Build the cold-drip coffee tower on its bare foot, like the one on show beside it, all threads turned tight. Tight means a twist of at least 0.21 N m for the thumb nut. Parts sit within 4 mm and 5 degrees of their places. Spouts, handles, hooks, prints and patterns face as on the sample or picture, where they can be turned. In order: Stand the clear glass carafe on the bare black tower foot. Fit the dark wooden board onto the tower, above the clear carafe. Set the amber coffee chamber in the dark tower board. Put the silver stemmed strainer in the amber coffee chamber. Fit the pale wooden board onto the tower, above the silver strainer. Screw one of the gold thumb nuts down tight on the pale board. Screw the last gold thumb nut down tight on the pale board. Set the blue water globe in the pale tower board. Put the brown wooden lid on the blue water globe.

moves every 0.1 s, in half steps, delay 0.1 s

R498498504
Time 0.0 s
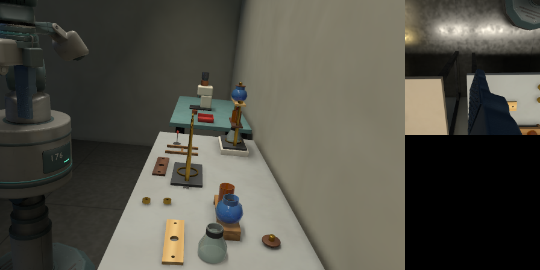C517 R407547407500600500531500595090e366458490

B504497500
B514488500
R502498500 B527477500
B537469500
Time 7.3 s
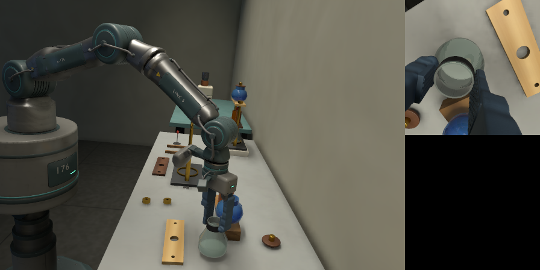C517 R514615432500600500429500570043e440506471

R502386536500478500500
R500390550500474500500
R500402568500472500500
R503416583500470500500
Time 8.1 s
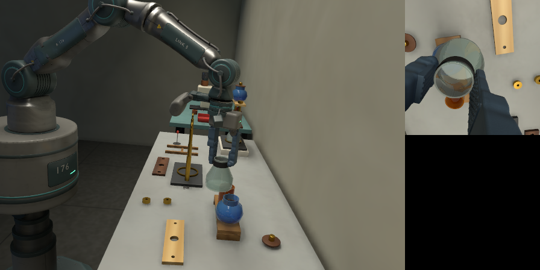C517 R515581459500600499408501540043e432482488

R503486617502470500500
R501494617502472500500
R501502617502472500500
R501506617500472500500
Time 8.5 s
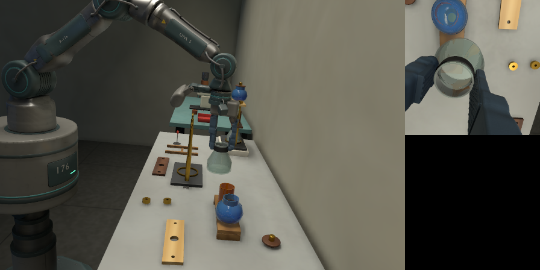C517 R516579483500600499402500521043e431477499

R503508617500470500500
R501510617502470500500
R501512615502472500500
R501512615502472500500
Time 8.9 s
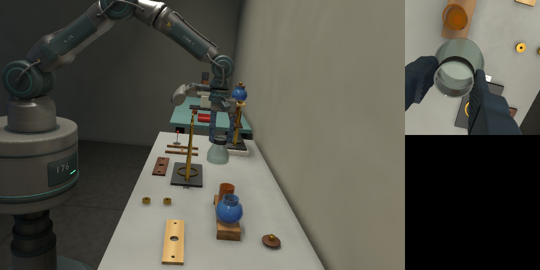C517 R517582506500600499400500500043e432476510

R499512615500472500500
R495512616500470498500
R487512615502470498500
R479512612502470500500
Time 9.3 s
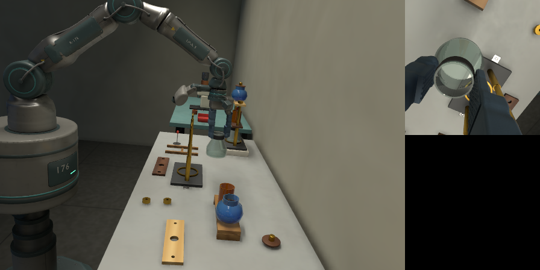C517 R518585530500600499402500480043e433477521

R464514605502472500500
R445518592502472500500
R419520561502472498500
R402528529502472500500
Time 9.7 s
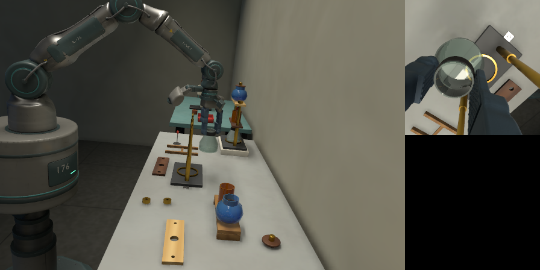C517 R510589551500600500408500460043e431477532

R409552506500472500500
R430578500500472502500
R456590499500478502500
R476580499500486502500
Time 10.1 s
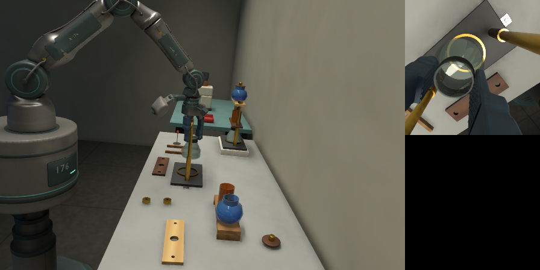C517 R494602553500600500418500443043e426472535

R488560499500494500500
R492540497
R496518498
hold
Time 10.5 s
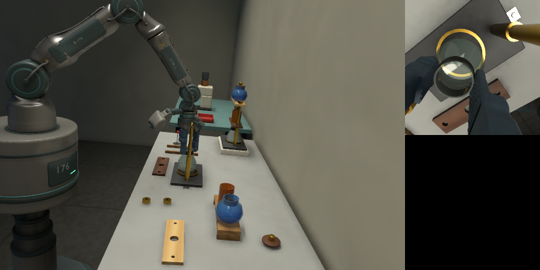C517 R492614553500600500420500440043e430478536

hold
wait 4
R496496498
hold
hold
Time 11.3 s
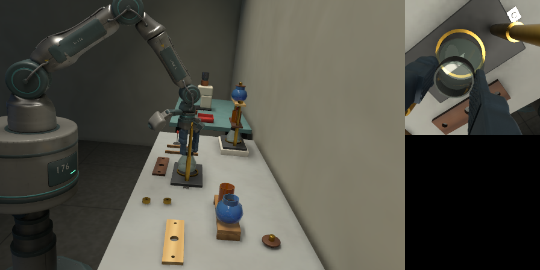C517 R492614553500600500420500440043e431478536

R498496498
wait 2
R502498498
R504500498
R506502497
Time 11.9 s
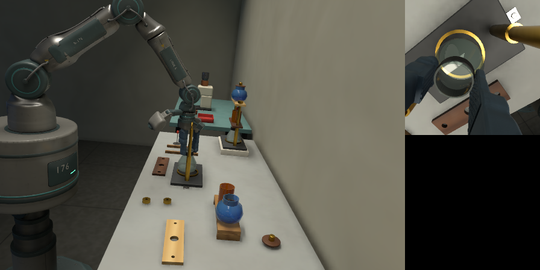C517 R492614553500600500420500440043e431478536

R504502496
R502504496
R500506498
R498506500
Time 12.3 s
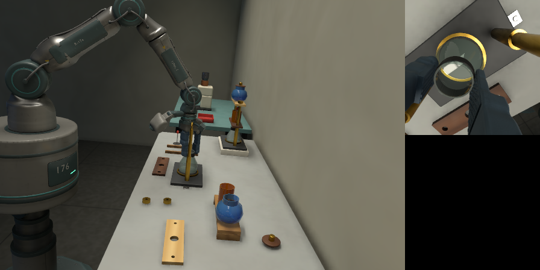C517 R494615552500600500420500440043e432480536

R498506500
R498506500
R498506498
R498506498
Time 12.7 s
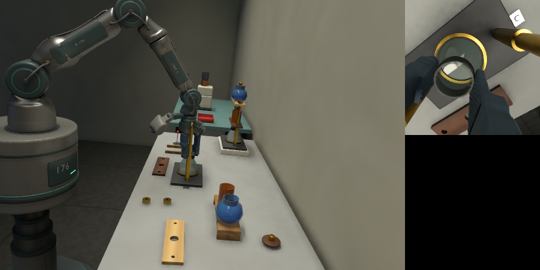C517 R494618552500600500420500440043e433481536

R498506498
R498496500
hold
hold
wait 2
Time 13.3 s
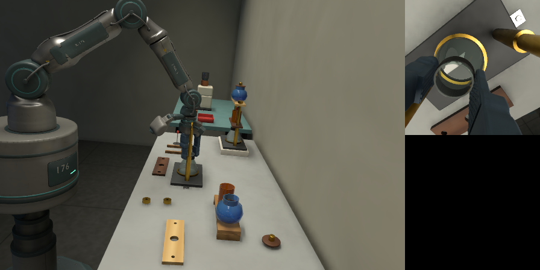C517 R494618552500600500420500440043e433482537

hold
R498496498500500500512
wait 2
R498498500
hold
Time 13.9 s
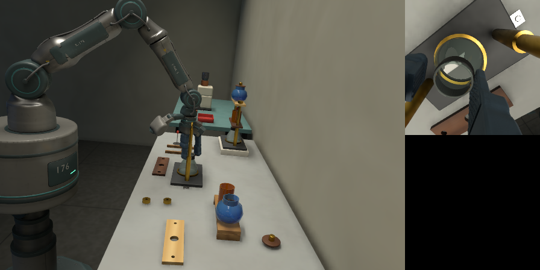C517 R494618552500600500420500440055e433482536

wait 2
R496480498500500498510
R494458495
R492426497500504500500
R488404499500510502500
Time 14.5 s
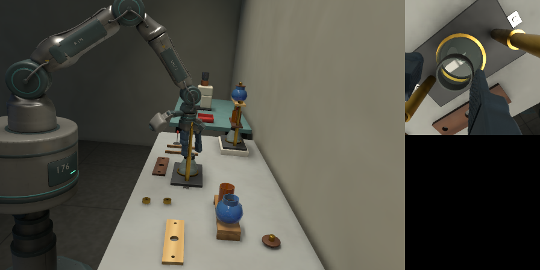C517 R493613552501600500420500440065e432479536

R480388500500518502500
R464388498500522504500
R436404499500526504500
R411430502500526504500
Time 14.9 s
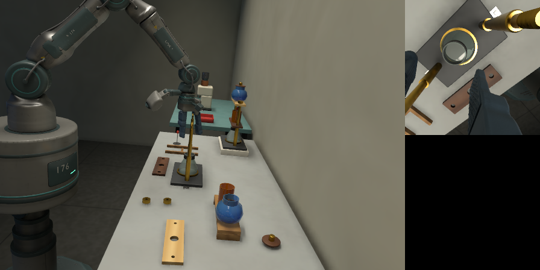C517 R488592552499600500413499451065e421467533

R396474512500526504500
R397516525499526506500
R417556541499526506500
R440580552500526504500
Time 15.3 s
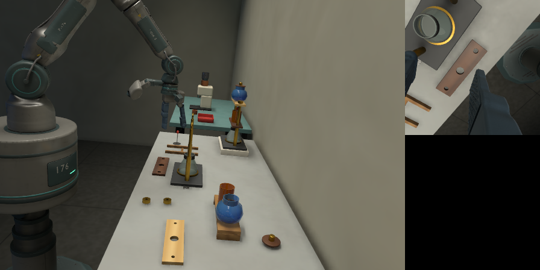C517 R469589555497600500405497468065e408458533

R459594560500526504500
R471598561500526504500
R479598560500526504500
R482598556500524504500
